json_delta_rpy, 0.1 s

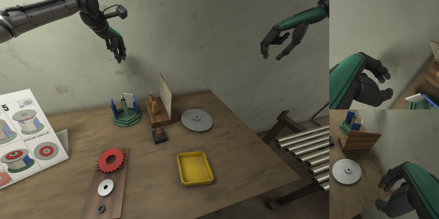R 577 -383 359, 1 2 -100, 58 81 2, 21, tips 14 29 124, 23 65 125, 7 65 125, -10 40 66, -21 39 59. L 695 197 309, 3 -3 -100, -99 11 -3, 17, tips 15 -31 125, 24 -63 125, 6 -63 125, -10 -40 66, -22 -39 59. Base. Head 0 36. Camera 125 -1 497, 76 0 -65, 0 -100 0

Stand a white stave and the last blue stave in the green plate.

{"right": {"position": {"x": 0.1, "y": -0.4, "z": -0.2}}, "left": {"position": {"x": 0.1, "y": -0.3, "z": 0.0}}, "base": {"forward": -2.1, "left": 7.5, "turn_left": 0.2}}
